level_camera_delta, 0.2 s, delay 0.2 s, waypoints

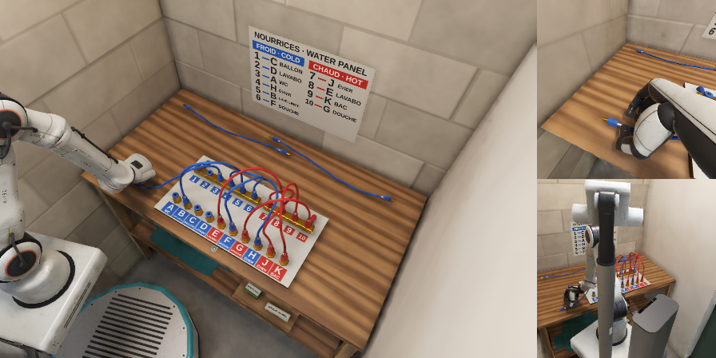R -548 1090 810, -46 87 14, 46 10 88, 9, tips 24 45 155, 25 89 157, 8 61 105, -14 57 94, -31 55 85. Base. Camera 1124, 0 80 59, 100 0 0

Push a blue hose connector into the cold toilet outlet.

R479522511500500500501t499500500i500499500m500500500r500500500l501500500 B500500500
